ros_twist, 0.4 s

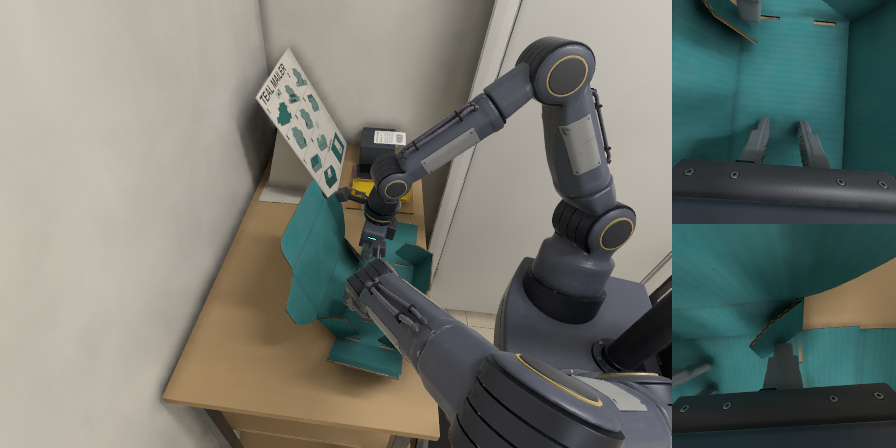R 498 -74 43, 14 6 -99, 8 -100 -5, 0. L 447 42 18, 4 -43 -90, -100 -7 -1, 32. Base. Camera 387 473 680, 23 -68 -70, -95 -33 0

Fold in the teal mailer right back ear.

right_twist: {linear: {x: 0.019, y: 0.045, z: -0.044}, angular: {x: -0.10, y: 0.00, z: -0.01}}
right_gripper: {position: 0.000}
left_twist: {linear: {x: 0.000, y: 0.001, z: 0.000}, angular: {x: 0.00, y: 0.00, z: 0.00}}
left_gripper: {position: 0.032}
cmd_vel: {linear: {x: 0.000, y: 0.000}, angular: {z: 0.000}}
